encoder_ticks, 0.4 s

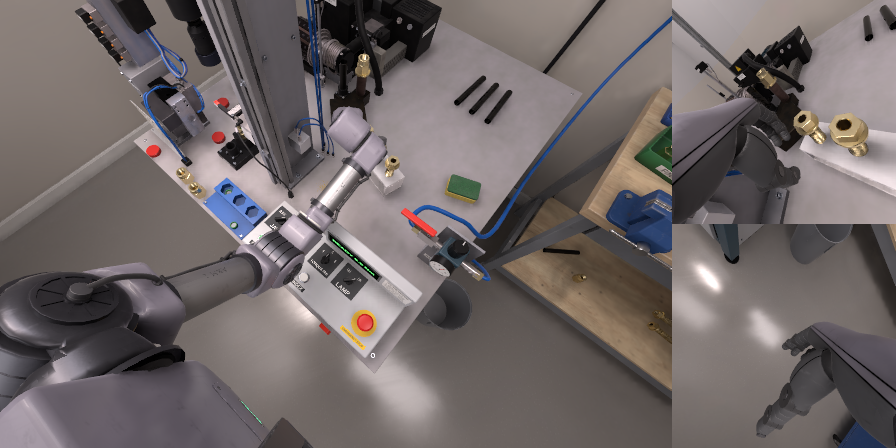R joints -29 11 63 0 -40 0, 7 -414 589, -67 -19 -72, 74 -5 -68, 96, tips 15 -12 123, 26 106 124, 5 106 125, -16 106 122, -40 102 103. L joints 29 0 76 -27 -69 35, 644 342 981, 8 10 -99, -82 -56 -12, 41, tips 15 -19 124, 23 -75 125, 5 -74 125, -11 -40 66, -27 -38 59. Torso joints 547. Base. Head 40 68. Camera 204 36 1635, 29 24 -93, 64 -77 0
1722,2177,2767,2043,1588,2052,96,15,-12,123,26,106,124,5,106,125,-16,106,122,-40,102,103,2383,2044,2907,1744,1258,2446,41,15,-19,124,23,-75,125,5,-74,125,-11,-40,66,-27,-38,59,547,0,0,2048,2500,2823

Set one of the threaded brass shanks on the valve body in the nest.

1722,2178,2768,2044,1587,2052,96,15,-12,123,26,105,124,5,106,125,-16,106,122,-40,102,103,2427,2085,2812,1850,1302,2654,40,15,-18,124,23,-74,125,5,-74,125,-11,-40,66,-27,-38,59,547,0,0,2048,2498,2823
